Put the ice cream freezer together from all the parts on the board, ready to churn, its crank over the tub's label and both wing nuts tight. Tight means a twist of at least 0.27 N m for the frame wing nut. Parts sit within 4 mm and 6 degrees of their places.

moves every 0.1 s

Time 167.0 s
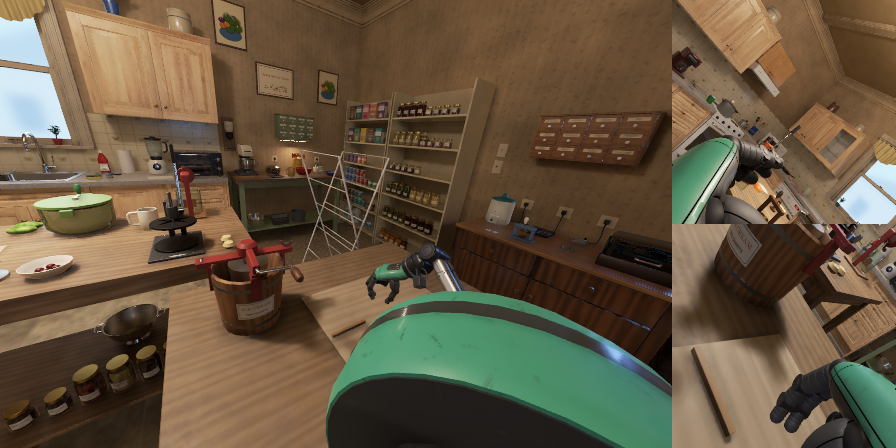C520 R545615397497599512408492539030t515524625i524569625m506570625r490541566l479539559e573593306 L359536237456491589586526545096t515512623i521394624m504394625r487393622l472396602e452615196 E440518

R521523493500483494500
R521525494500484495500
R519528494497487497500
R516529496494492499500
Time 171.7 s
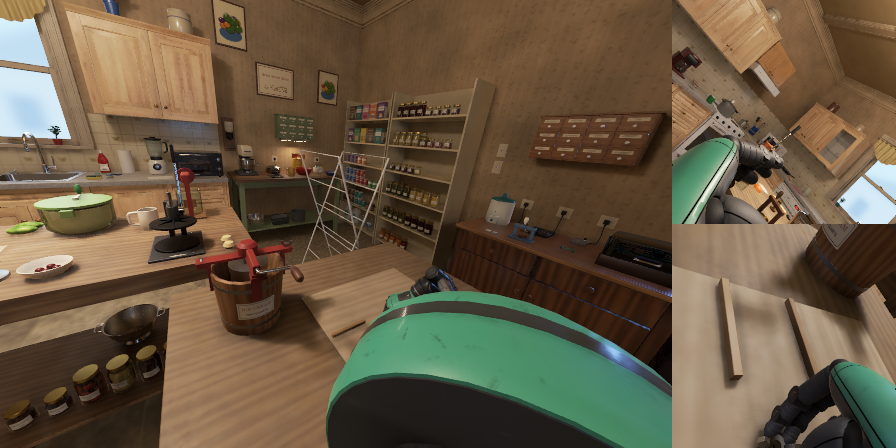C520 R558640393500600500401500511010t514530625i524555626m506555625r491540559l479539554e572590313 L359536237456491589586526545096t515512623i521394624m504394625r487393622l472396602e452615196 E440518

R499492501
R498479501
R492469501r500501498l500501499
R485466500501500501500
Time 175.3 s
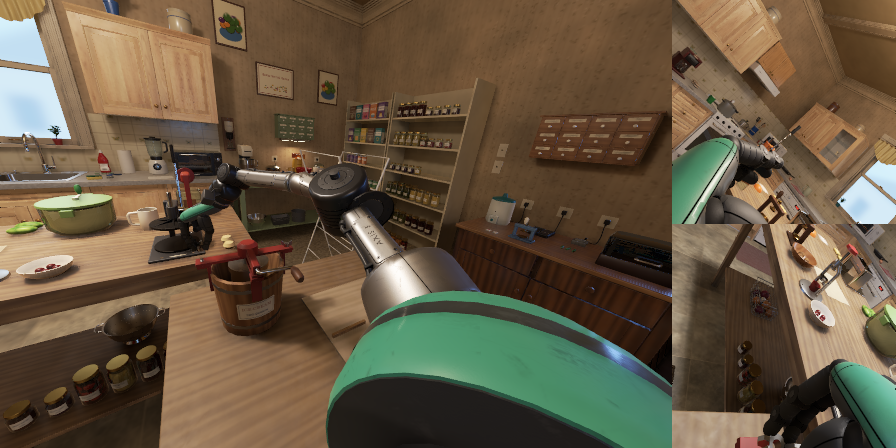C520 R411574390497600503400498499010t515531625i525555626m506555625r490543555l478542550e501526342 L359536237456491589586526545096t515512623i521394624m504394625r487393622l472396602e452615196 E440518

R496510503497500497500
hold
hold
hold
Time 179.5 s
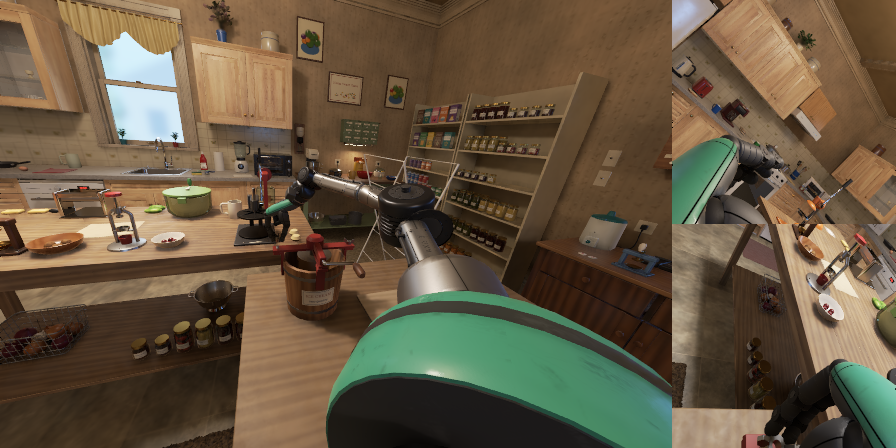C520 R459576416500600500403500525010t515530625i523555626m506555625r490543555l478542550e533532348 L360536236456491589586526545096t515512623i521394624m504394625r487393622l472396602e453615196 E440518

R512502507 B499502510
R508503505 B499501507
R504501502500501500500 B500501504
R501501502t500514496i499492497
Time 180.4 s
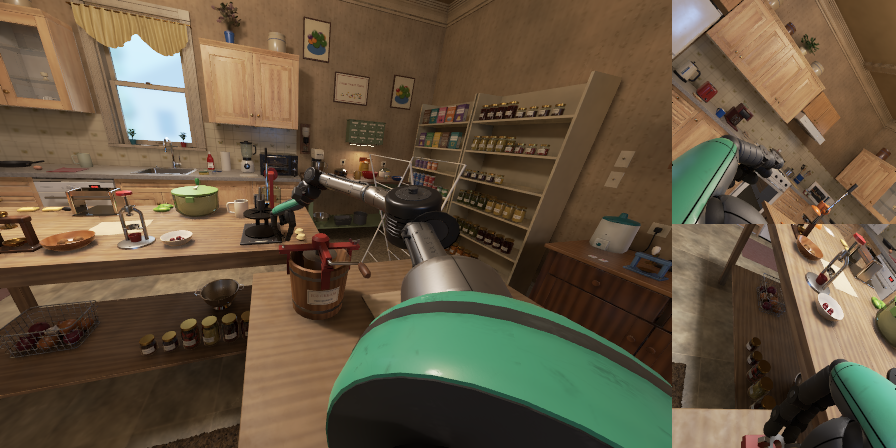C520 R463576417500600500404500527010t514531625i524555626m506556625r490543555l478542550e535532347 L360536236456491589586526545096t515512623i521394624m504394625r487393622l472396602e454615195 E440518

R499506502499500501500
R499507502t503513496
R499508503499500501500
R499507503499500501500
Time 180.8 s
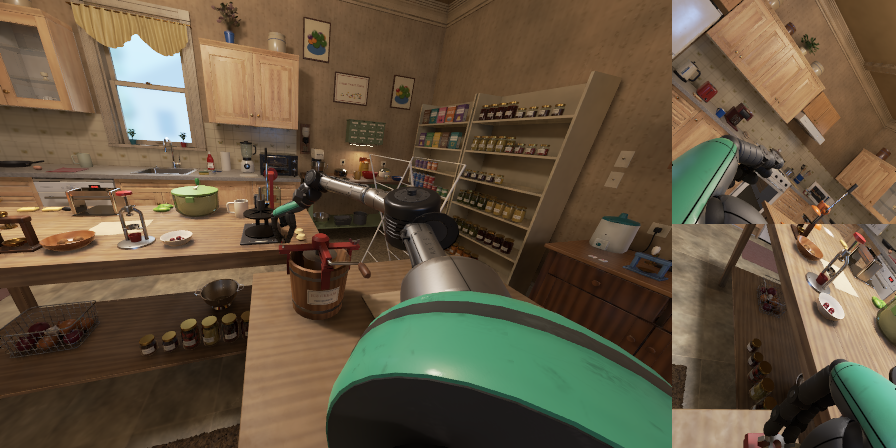C520 R463578418499600498404499527010t515531625i524555626m506556625r490543555l478542550e535533347 L360536236456491589586526545096t515512623i521394624m504394625r487393622l472396602e454615195 E440518

R498506503
R498505503
R498505503
R498504503
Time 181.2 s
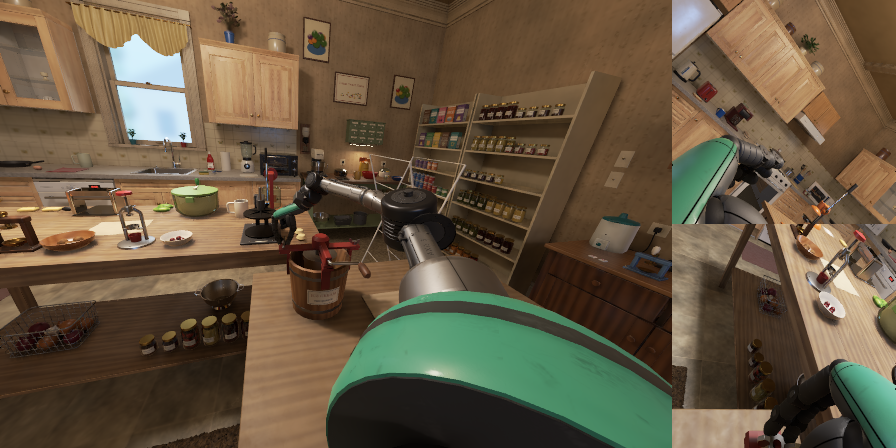C520 R463580418498600498404499527010t515531625i524555626m506556625r490543555l478542550e534534348 L360536236456491589586526545096t515512623i521394624m504394625r487393622l472396602e454615195 E440518

R497504503
R497504503
R498504503
R498504503
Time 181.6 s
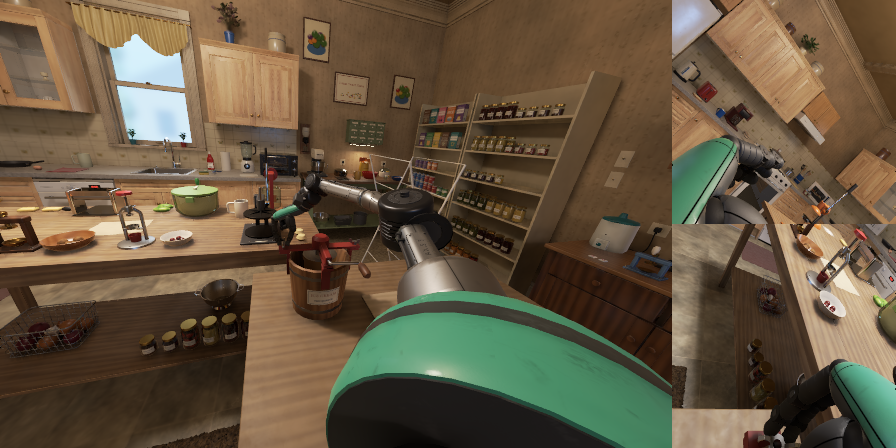C520 R462581419498600498404499527010t515531624i524555626m506556625r490543555l478542550e533534348 L360536236456491589586526545096t515512623i521394624m504394625r487393622l472396602e454615195 E440518

R498505502
R498505502
R499505502
R498502502
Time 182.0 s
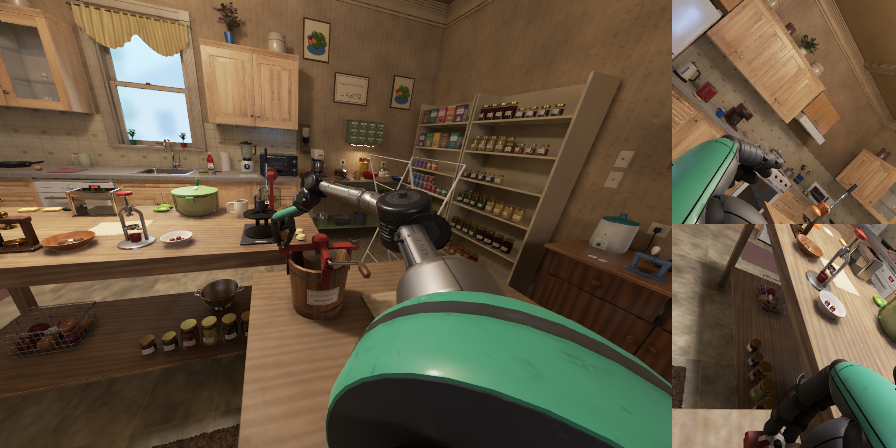C520 R462581419498600498404499527009t516531624i524555626m506556625r490543555l478542550e532534348 L360535236456491589586526545096t515512623i521394624m504394625r487393622l472396602e453615195 E440518

hold
hold
hold
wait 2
R498503504493522498500
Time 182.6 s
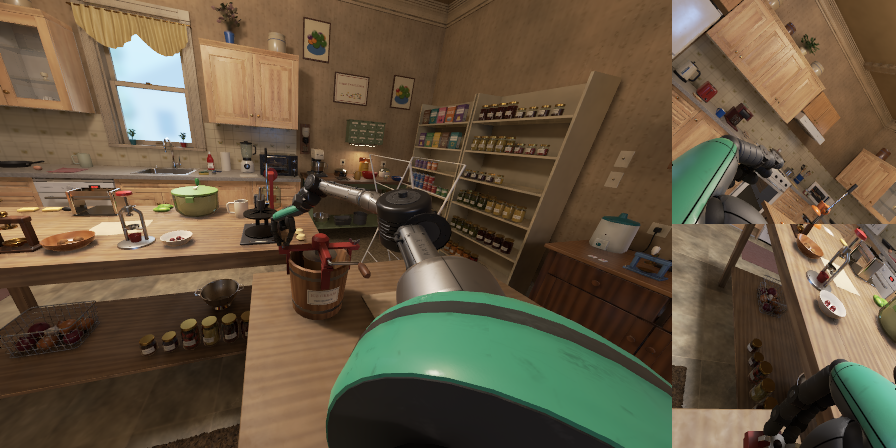C520 R462581419498600498404499527010t516531625i524555626m506556625r490543555l478542550e532534348 L360536236456491589586526545096t515512623i521394624m504394625r487393622l472396602e453615195 E440518

R498503505487544497500
R498503505488552497500t501512497m500496499
R498503503493551497500m500497499
R498503503497550497500t502512497i498494498
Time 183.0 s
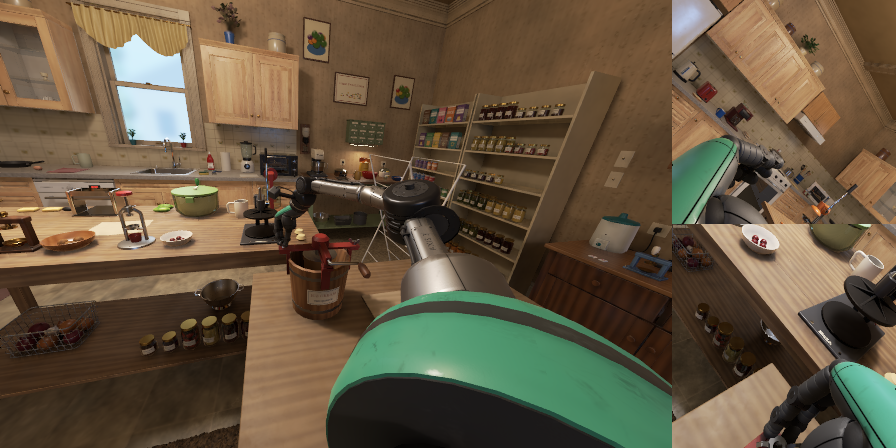C520 R462581420496599485441510580010t514530625i524553625m506556625r490543555l478542550e535529347 L360535236456491589586526545096t515512623i521394624m504394625r487393622l472396602e453615195 E440518

R498503502499551497500t504512497i498495498
R499502501500553499500i499496498
R500502500502555504500
R500503499505556509500
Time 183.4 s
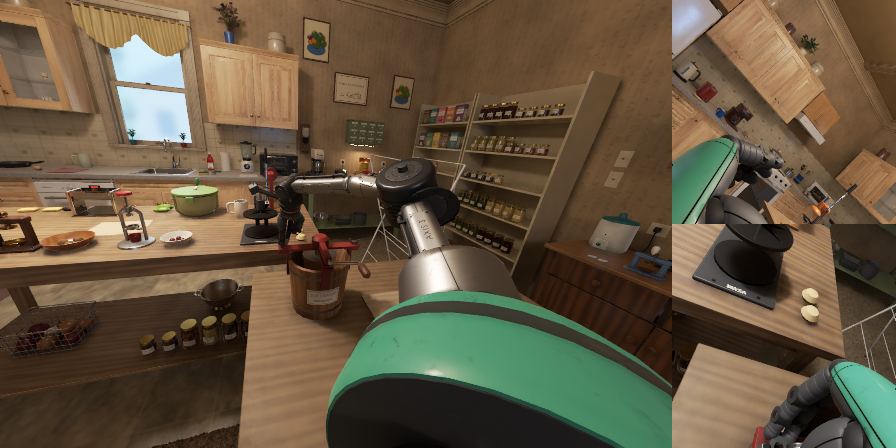C520 R463581420485599492511510599010t513530625i524553625m506556625r490543555l478542550e530521345 L360536236456491589586526545096t515512623i521394624m504394625r487393622l472396602e453615195 E440518

R500503498509556511500t505512497
R499503498512556509500
R497503498513558505500
R496503499511554502500
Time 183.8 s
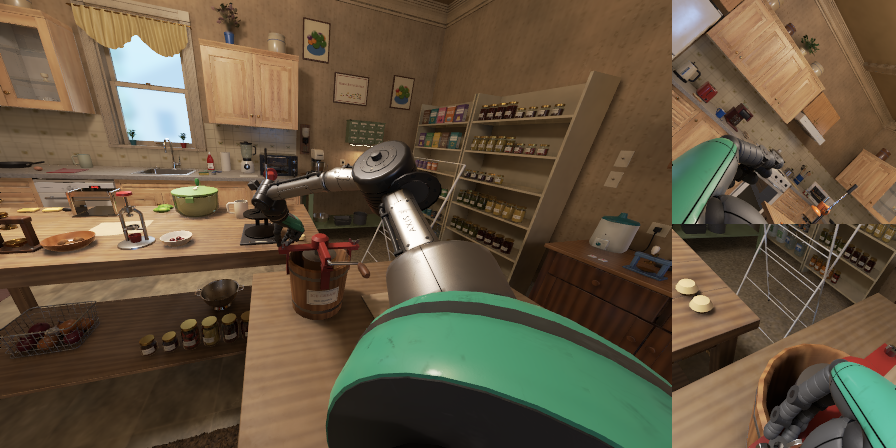C520 R463581420478594524578503562010t513530625i524553625m506556625r490543555l478542550e517516342 L360535236456491589586526545096t515512623i521394624m504394625r487393622l472396602e453615196 E440518

R495503500507534500500t506512497
hold
R497503503500502500500
hold
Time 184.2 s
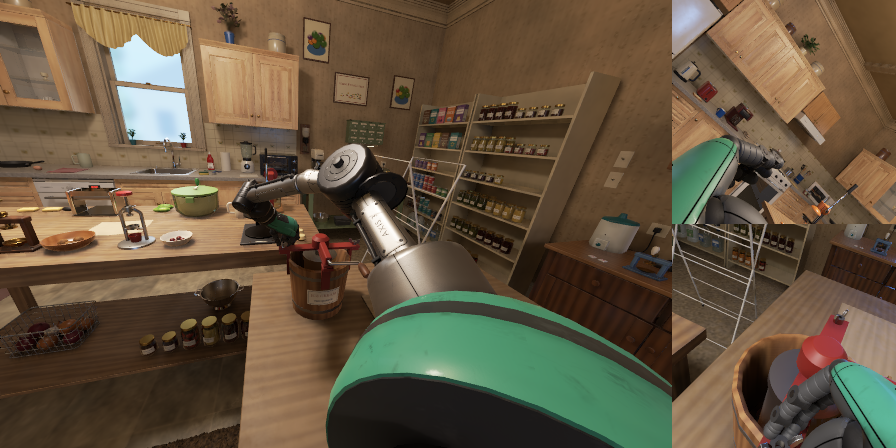C520 R463581420486592536593500537010t513531624i524553625m506558625r490543555l478542550e507518341 L360535236456491589586526545096t515512623i521394624m504394625r487393622l472396602e453615196 E440518

Rt505508499i499497499m500496499
R498503502499498500500t501502500i500499500m500499500
R498501501499494500500t500499500i500501500m500501500
R499497502499484499500i500501500m500501500
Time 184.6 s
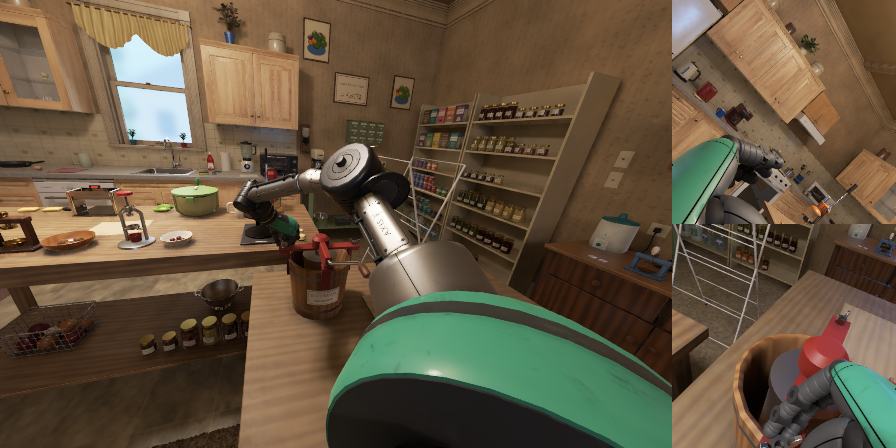C520 R463581419485593535592500540012t513529625i524554625m506559626r490543555l478542550e509517341 L360536236456491589586526545096t515512623i521394624m504394625r487393622l472396602e454615195 E440518

R498493503498473498500t500498500i500502500m500502500
R498490503494460495500t500498500i500503500m500502500
R497491503491451491500t500494500i500509500m500507499r500499502l500499501
R496494503491447486500t501490499i500515500m500512499r500499504l500499503
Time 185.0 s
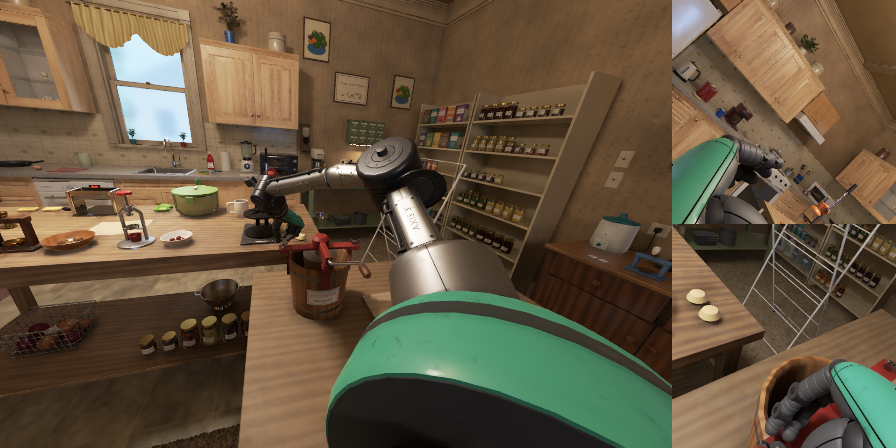C520 R463577420478596517560499580019t513527625i524558625m506563626r490542556l478542551e524515342 L360535236456491589586526545096t515512623i521394624m504394625r487393622l472396602e454615195 E440518

R495499503493446483500t502487499i500518500m500515499r500498507l501498506
R494501503496445482500t502492500i500514500m500510500l501499504
R495502501499445485500t501497500l501498503
R496501500502447490500r500500502l501499503
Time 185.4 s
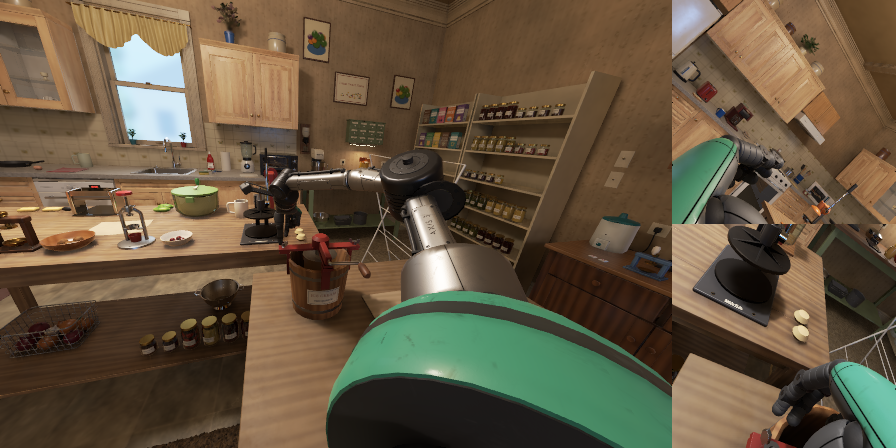C520 R462577419497600499486500599047t515515624i524577625m506577625r490540563l479540556e533519344 L360536236456491589586526545096t515512623i521394624m504394625r487393622l472396602e454615195 E440518

R498501500503448494500r500500502
R499502500505448494500r500500502l500500502
R499503499508448492500r500500502l500500502
R499502498512447491500l500500501
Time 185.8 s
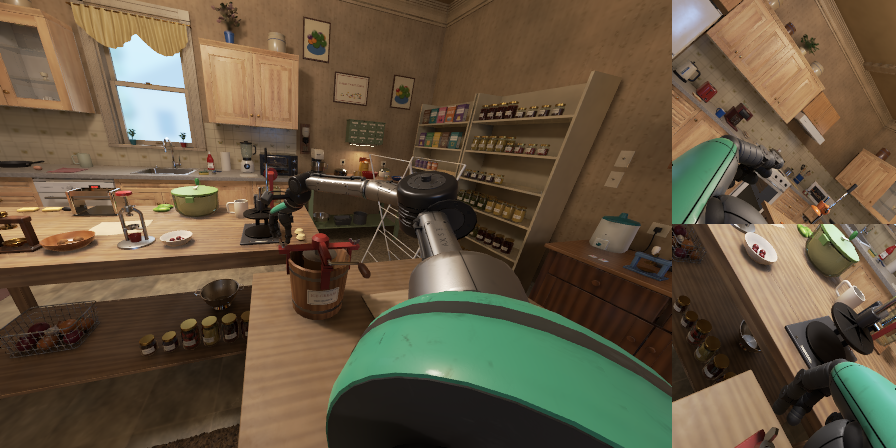C520 R462577419506599508423500563046t515516624i524578625m506577625r490540565l479539559e539526345 L360535236456491589586526545096t515512623i521394624m504394625r487393622l472396602e453615195 E440518

R499503497516447492500
R501506498517448496500
R504509499515449499500
R504512501510456501500
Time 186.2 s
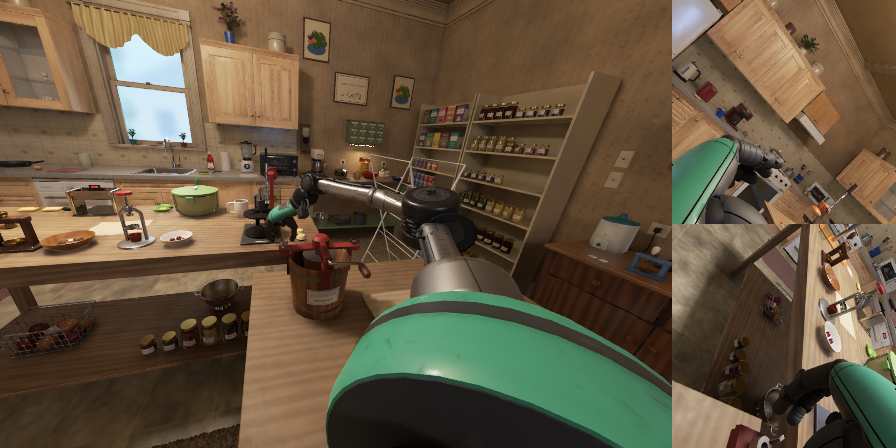C520 R462577419501595531400500503046t515516624i524578625m506577625r490540566l479539559e542532346 L360536236456491589586526545096t515512623i521394624m504394625r487393622l472396602e454615195 E440518

R502515501505466501500
R500513501502478501500
R498508501
hold
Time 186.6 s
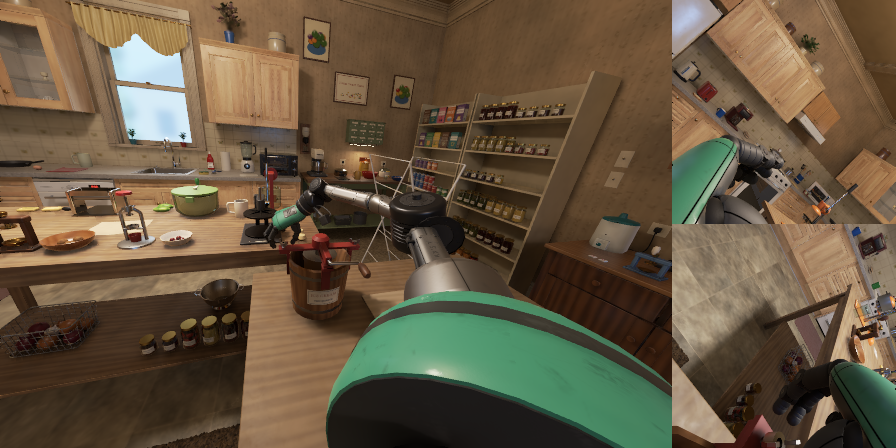C520 R463582418485592535408500461047t515516624i524578625m506577625r490540566l479539559e538535347 L360536236456491589586526545096t515512623i521394624m504394625r487393622l472396602e454615195 E440518

hold
hold
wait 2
R499502501
R500502501
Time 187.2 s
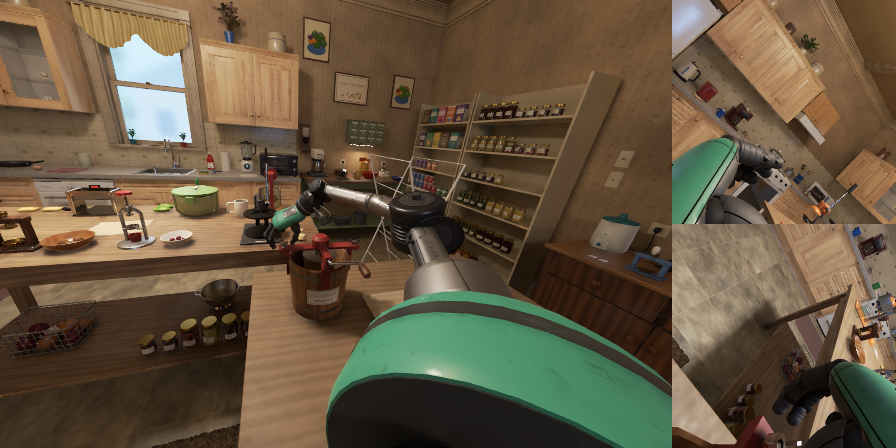C520 R463582418485592535408500461047t515516624i524578625m506577625r490540566l479539559e538535347 L360536236456491589586526545096t515512623i521394624m504394625r487393622l472396602e454615195 E440518

hold
hold
hold
R497501502t500503500i499497500m500497500
R495500502500500499500t500509500i499491500m500491500
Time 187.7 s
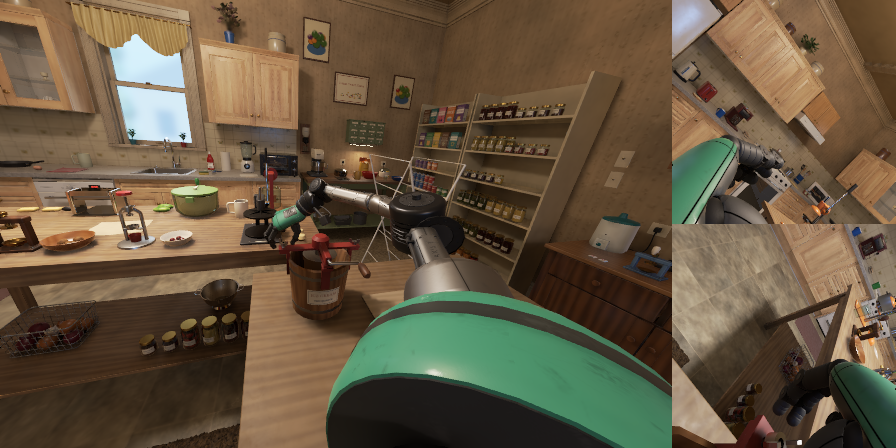C520 R463582419485592535408500461043t515517624i524576625m506575625r490540566l479539559e538535347 L360536236456491589586526545096t515512623i521394624m504394625r487393622l472396602e454615195 E440518

Rt500512500i500488500m500488500
R497501502499503500500t500511500i500489500m500488500
R497502502496519499500t500510500i500489500
R495502501493537499500t500508500i500495500m500495500
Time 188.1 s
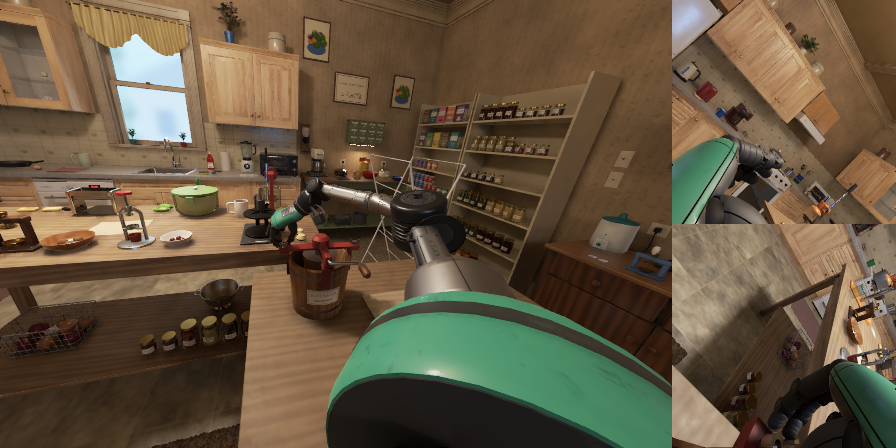C520 R462582419492594534402500478018t514529625i524561625m506563626r490540566l479539559e538534347 L360536236456491589586526545096t515512623i521394624m504394625r487393622l472396602e454615195 E440518

R494501501489548500500t500499500m500499500
R494501503485552502500t502503499m500497499
R495501505482553505500t504508497i499498499m500495498r500500497l500500497e496478496
R497501506483554508500t503510497l501500497e495477495
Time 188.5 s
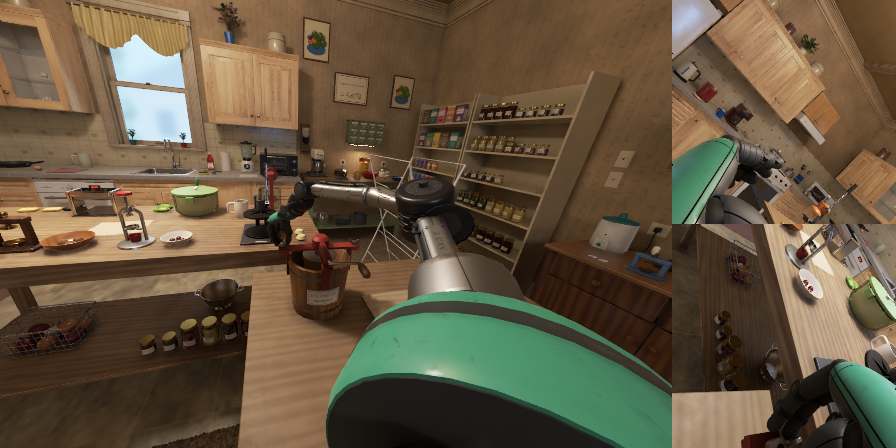C520 R461582419506599512413499549018t514528624i523560625m506562625r490540564l479539558e539529346 L360536236456491589586526545096t515512623i521394624m504394625r487393622l472396602e454616195 E440518

R498500505487553509500t503511497i500497499m500495498r500500497
R497501503493550507500r500500497l501501497
R497500503496549506500
R498501503497551506500r500500497l500500498
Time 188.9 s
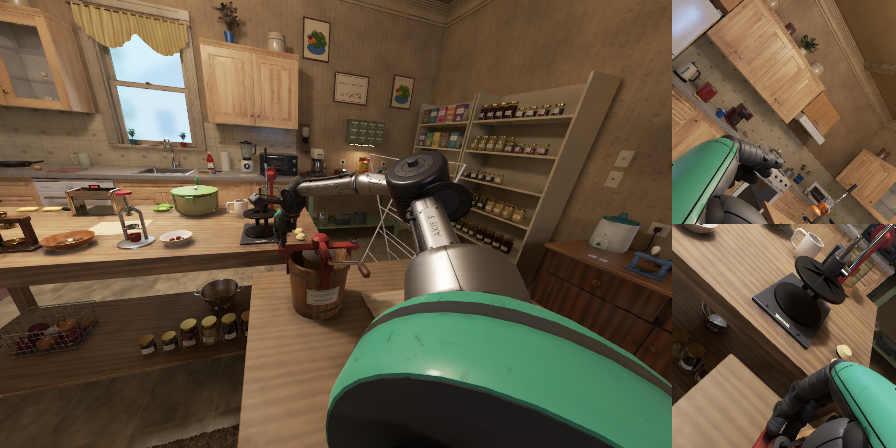C520 R461582419499600500459500591013t514530624i523558624m506560624r490540561l479540555e534519343 L360535236456491589586526545096t515512623i521394624m504394625r487393622l472396602e453615195 E440518

R499501503498553509500r500500497l500500498
R500501501500554513500l500500498
R501501500503555516500r500501498l500501498
R501501499506555516500t504507499m500496499e480490494
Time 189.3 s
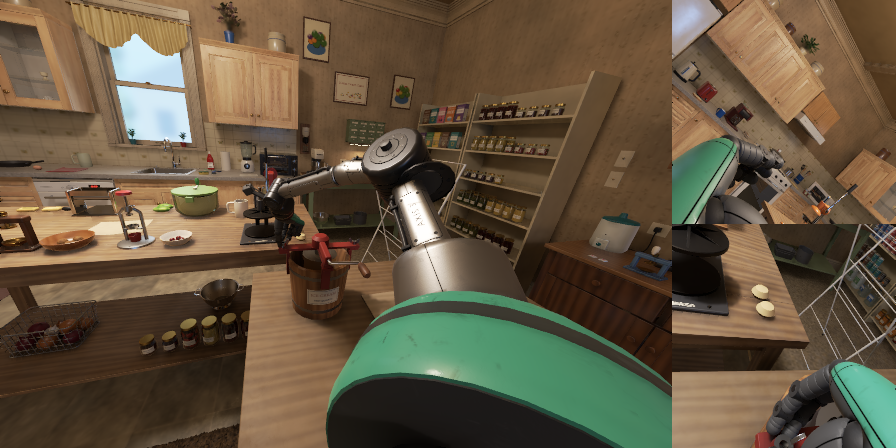C520 R462581420480597510542500591013t514532623i524557624m506561625r491541558l479540552e524511340 L360535236456491589586526545096t515512623i521394624m504394625r487393622l472396602e453615195 E440518

R500502498508555514500r499501498l500501499e479501499
R499501498508556509500t504506499r499501499l500501499e468512502
R498502499506551504500e462519501
R497503499503531501500
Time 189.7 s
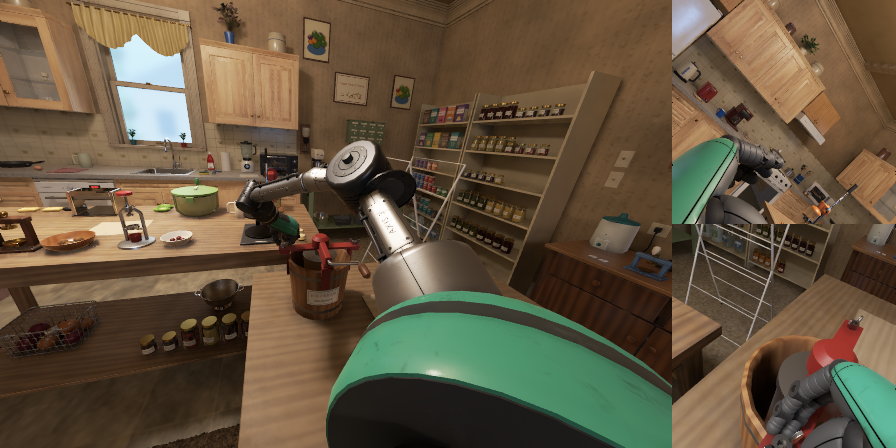C520 R463581420485593535592500540012t515532624i524557624m507561625r490542557l478541551e511517341 L360536236456491589586526545096t515512623i521394624m504394625r487393622l472396602e454615195 E440518

Rt503507498i500499500m499494498r500502499
hold
hold
hold
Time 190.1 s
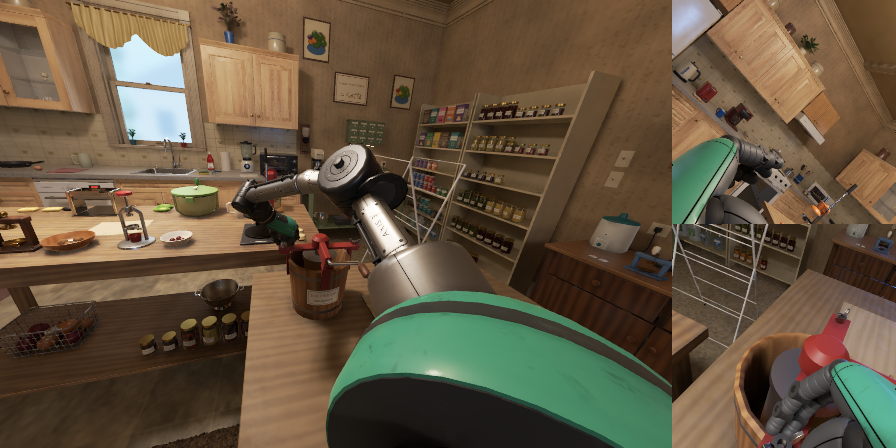C520 R462581419486592535593500537011t516533624i524557624m506561625r490543556l478541551e507518341 L360535236456491589586526545096t515512623i521394624m504394625r487393622l472396602e453615195 E440518

hold
R497502500
hold
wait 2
R499502499500498500500t501505499m500495498
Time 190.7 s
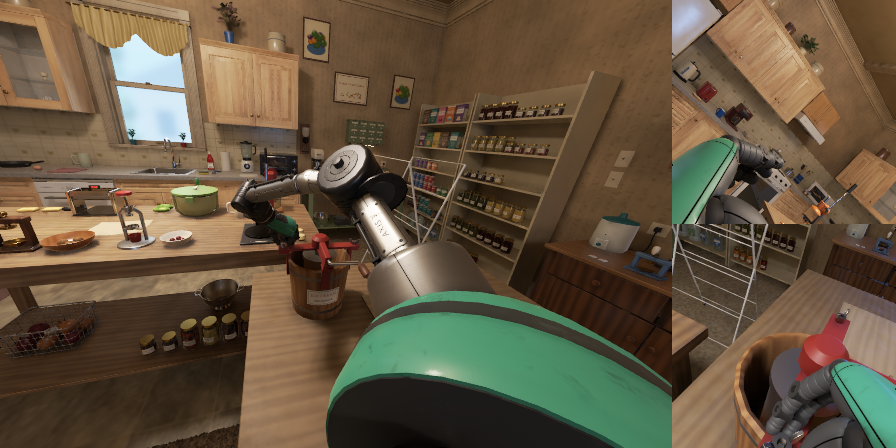C520 R462581419486592535593500537011t516533624i524557624m506561625r490543556l478541551e507518341 L360535236456491589586526545096t515512623i521394624m504394625r487393622l472396602e453615195 E440518

R501501499500495500500t500502500m500498499
R501497499499486500500t499500500i500501500m499500500
R500492500497475498500t499499500m500501500
R499489502494461495500t499498500i500502500m500502500
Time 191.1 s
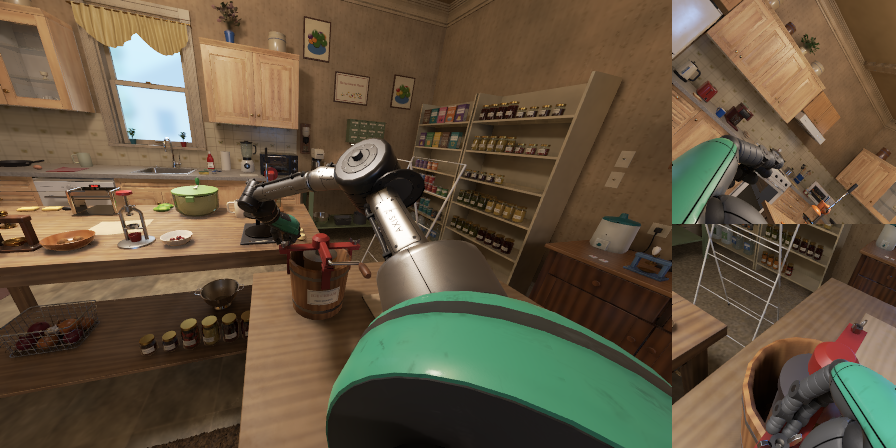C520 R463580419481593530584500554013t516532624i524558624m506562626r490543556l478541551e516515341 L360536236456491589586526545096t515512623i521394624m504394625r487393622l472396602e454615195 E440518

R498489504492451491500t500497500i500503500m500502500
R496494505491447487500t500494500i500507501m500506500r500499502l500499502
R494499504493446483500t500489500i500513501m500510500r500500504l501497503
R493502503497446483500t499487501i500515501m500512500r500499504l500498505
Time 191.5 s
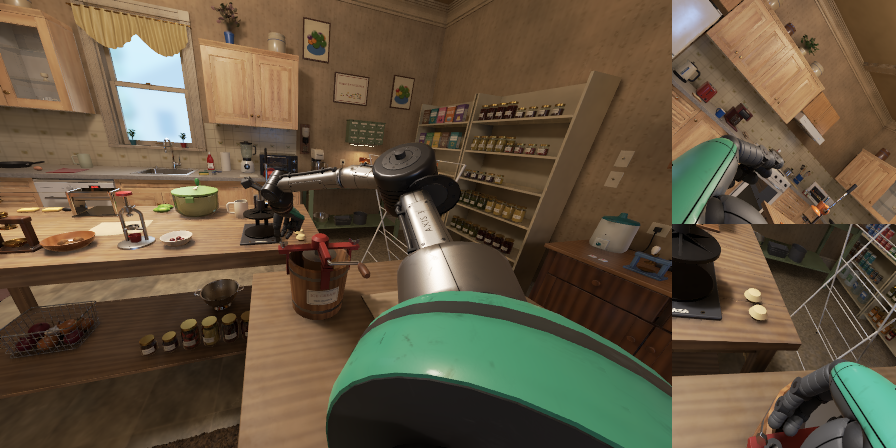C520 R462577419485599505526500596027t516526624i524566625m506569626r490543558l478540553e529516343 L360535236456491589586526545096t515512623i521394624m504394625r487393622l472396602e453615195 E440518

R494502502500446485500t499491500i500511500r500497504
R496501501502446489500r500497504l500500502
R498501500502447493500t500498500i500502500r500499504l501500502
R499501500504448494500r500501503
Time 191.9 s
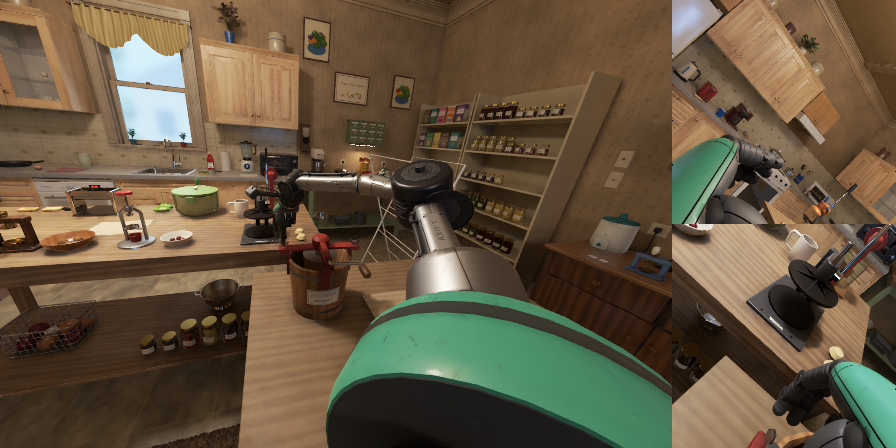C520 R461577419502600501452500588045t515517624i524577625m506577626r490540563l478539557e537523344 L360536236456491589586526545096t515512623i521394624m504394625r487393622l472396602e454615195 E440518

R498502500508448493500r500500502l501500502
R498503498513448492500r500500502l500500502
R499503497516447492500
R501505498517447495500
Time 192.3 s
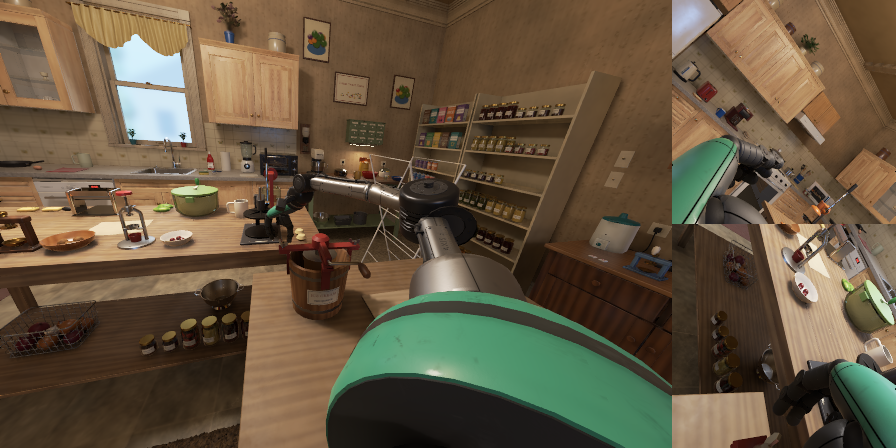C520 R461577418506598520405499532046t515516625i524577625m506577626r490540566l479539559e541529346 L360536236456491589586526545096t515512623i521394624m504394625r487393622l472396602e454615195 E440518

R503508499515448498500
R503512501511455501500
R502515502506465501500
R500514501502478501500
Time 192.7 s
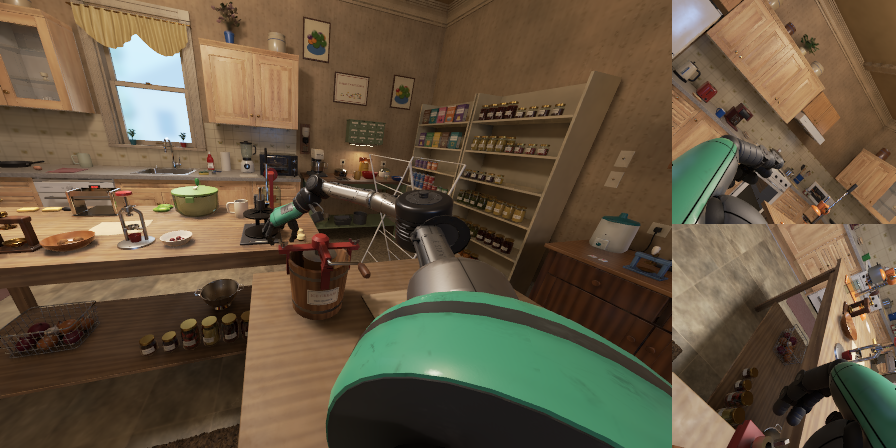C520 R462580418488593535405500469046t515516625i524577625m506577626r490540566l478539559e539534347 L360535236456491589586526545096t515512623i521394624m504394625r487393622l472396602e453615195 E440518

R499509501501490501500
R498504501500497500500
hold
R499501501
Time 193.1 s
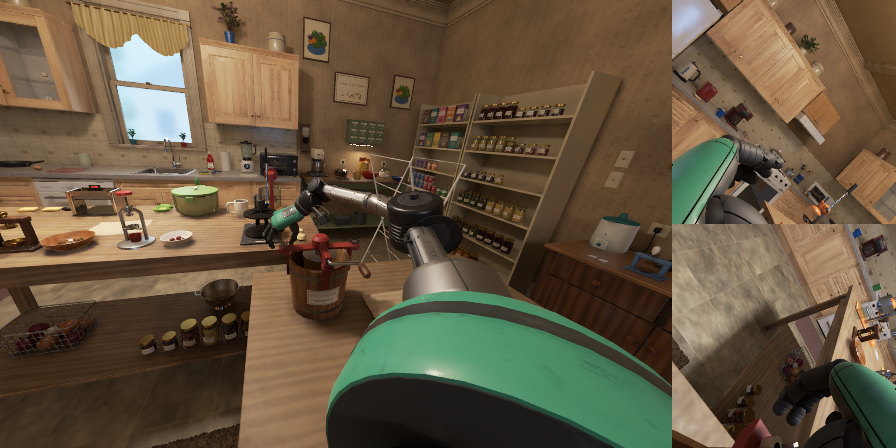C520 R462582418485592535408500460046t515516625i524577625m506577626r490540566l478539559e537535347 L360536236456491589586526545096t515512623i521394624m504394625r487393622l472396602e454615195 E440518

hold
Rt500506500i500494500m500494500
R500502502t500512500i500489500m500488500
R501502503t500512500i500488500m500487500
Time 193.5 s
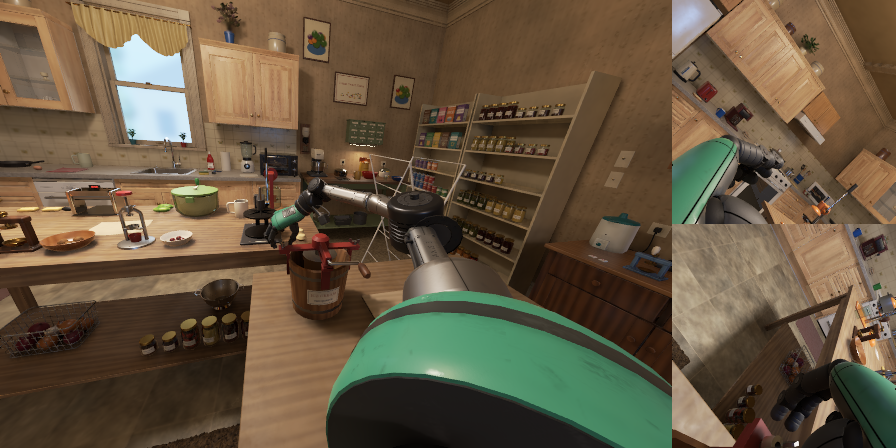C520 R462582418485593535408500461030t515524625i524569626m506568626r490540566l478539559e537535347 L360536236456491589586526545096t515512623i521394624m504394625r487393622l472396602e454615195 E440518

Rt500511500i500487500m500488500
R498502501498510499500i500494500m500494500
R496502501495528498500i500495500m500499499
R495501502492542499500t501503499i500499499m500496498
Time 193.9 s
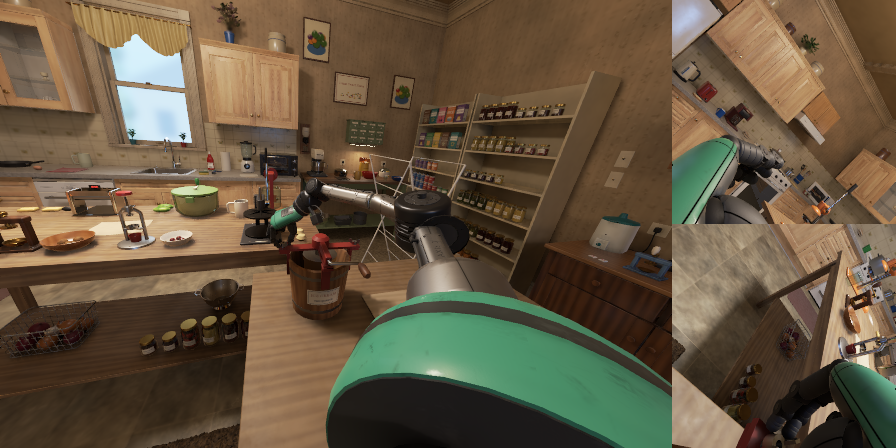C520 R462582419495594533401500485018t514529625i524560626m506564626r490540566l478539559e540534347 L360536236456491589586526545096t515512623i521394624m504394625r487393622l472396602e454615195 E440518

R495501503487549501500t502507497i499497498m500494497r500500497l501501498
R495501504484552503500t502508497
R496501505482554506500r500500497l501500497
R497500505484554508500t502508498i500498500m500496499r500500497l500500498e497478494
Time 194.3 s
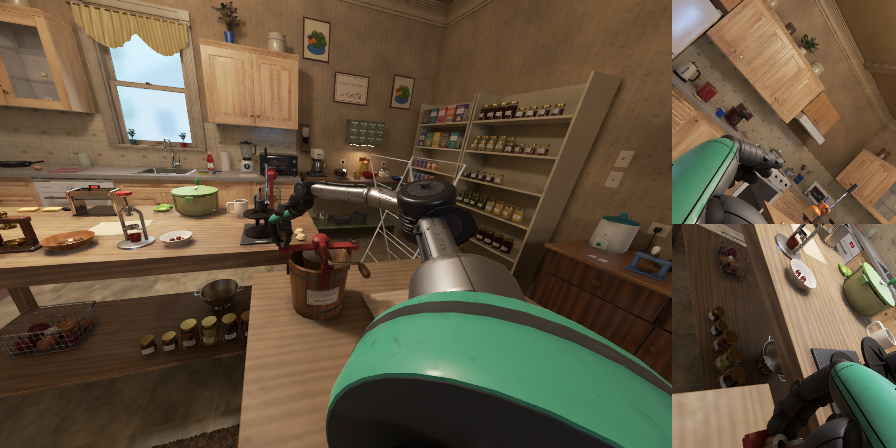C520 R462582419505599509417500556014t514531624i523558624m506560625r490540563l479539557e540529346 L360536236456491589586526545096t515512623i521394624m504394625r487393622l472396602e453615195 E440518

R497500504490552508500r500500497l500500498
R498500503495550506500t503508498r500500497l500500498
R500502503496550506500r500500497l501501498
R500502503497552507500m499496499l501501498
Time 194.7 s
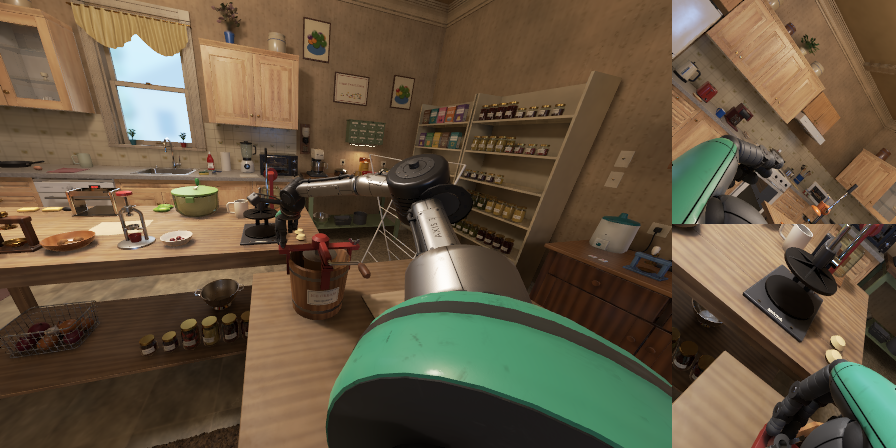C520 R462582419496600499474500597012t515532623i523556624m507561625r490540559l479540554e535520344 L360536236456491589586526545096t515512623i521394624m504394625r487393622l472396602e453615195 E440518

R501502502499554510500r500501497l500501498
R503502501501555515500l500500498
R504502499504555517500t501506499l500501498
R504503498507555516500e474484491
